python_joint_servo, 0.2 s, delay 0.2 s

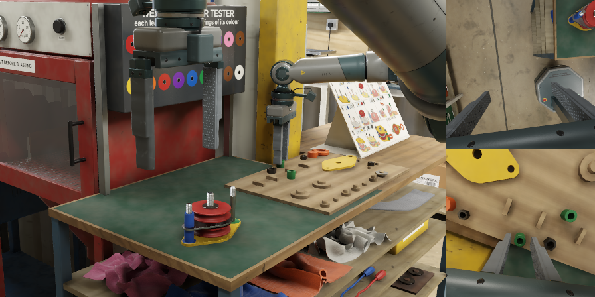R joints 84 45 -90 69 -93 84 14, 716 -414 37, 0 0 -100, -17 99 0, 40. L joints -9 116 23 125 118 -84 41, 409 418 282, 0 0 -100, 0 -100 0, 128. Torso joints 733. Base. Camera -68 985 474, 56 -79 -25, -81 -58 2
right.servo_j([1.463, 0.787, -1.572, 1.202, -1.616, 1.473, 0.245])
right.gripper.move(0.040)
left.servo_j([-0.165, 2.027, 0.395, 2.190, 2.054, -1.471, 0.724])
left.gripper.move(0.128)
torso.move(0.733)
base.move(0.000, 0.000, 0.000)

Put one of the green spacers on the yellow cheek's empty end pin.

right.servo_j([1.452, 0.785, -1.573, 1.199, -1.620, 1.463, 0.245])
right.gripper.move(0.014)
